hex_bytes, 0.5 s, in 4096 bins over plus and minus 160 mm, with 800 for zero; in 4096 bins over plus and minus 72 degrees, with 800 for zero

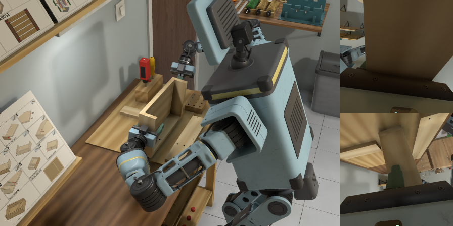R 36 1127 1778, -29 66 -69, 92 0 -39, 0. L -71 1131 1509, 38 1 92, -92 -10 38, 74. Base. Camera 1281, 0 58 81, 100 0 0

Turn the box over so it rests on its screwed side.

8DB7FD8C3800800800FFF9297E37FE7FA7FC78268D800800800
